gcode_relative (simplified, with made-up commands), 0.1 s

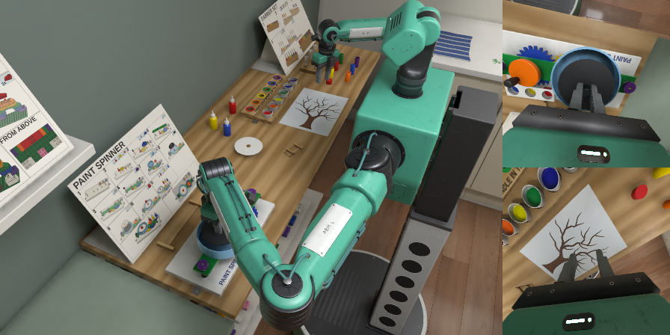R 414 -458 123, 0 0 -100, -46 -89 0, 38. L 416 413 117, 0 0 -100, 0 100 0, 15. Base. Camera 0 1052 1050, 33 -66 -68, -90 -44 0

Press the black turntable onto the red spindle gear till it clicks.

T2 G91 G1 X0.0 Y0.0 Z0.0 A0.0 B0.0 C0.0 S0.2
